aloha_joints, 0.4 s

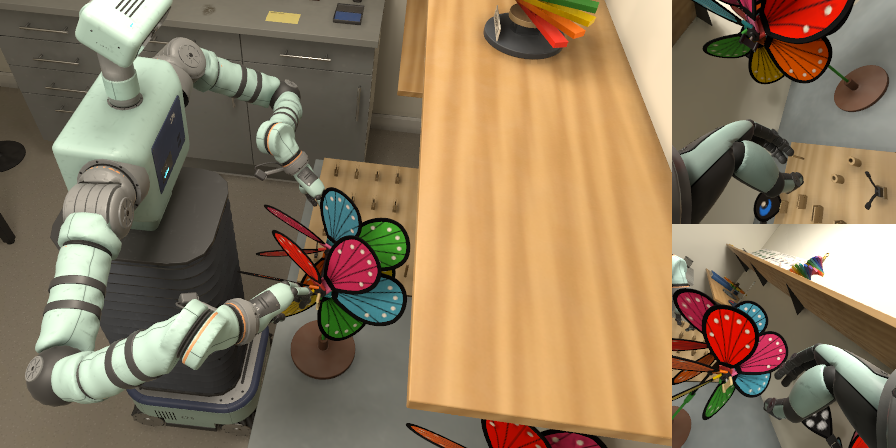R joints 7 78 31 102 142 -86 1, 411 -404 1227, 25 35 -90, 70 58 41, 26, tips 13 20 104, 20 59 106, 5 58 105. L joints 50 36 -55 129 58 -108 75, 409 39 1000, 23 13 -97, -79 61 -10, 22, tips 13 -22 104, 20 -57 105, 5 -57 106. Torso joints 313. Base. Camera 507 -881 1994, -4 66 -75, 99 10 3
[0.879, 0.625, -0.951, 2.249, 1.020, -1.890, 1.317, 0.27, 0.013, -0.022, 0.104, 0.020, -0.057, 0.105, 0.005, -0.057, 0.106, 0.123, 1.359, 0.532, 1.779, 2.471, -1.496, 0.014, 0.32, 0.013, 0.020, 0.104, 0.020, 0.059, 0.106, 0.005, 0.058, 0.105, 0.313, 0.000, 0.000, 0.000]

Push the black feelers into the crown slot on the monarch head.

[0.775, 0.546, -0.952, 2.191, 0.965, -2.029, 1.601, 0.28, 0.013, -0.022, 0.105, 0.020, -0.057, 0.105, 0.005, -0.058, 0.105, 0.123, 1.359, 0.532, 1.778, 2.471, -1.495, 0.013, 0.32, 0.013, 0.020, 0.104, 0.020, 0.058, 0.105, 0.005, 0.058, 0.105, 0.313, 0.000, 0.000, 0.000]
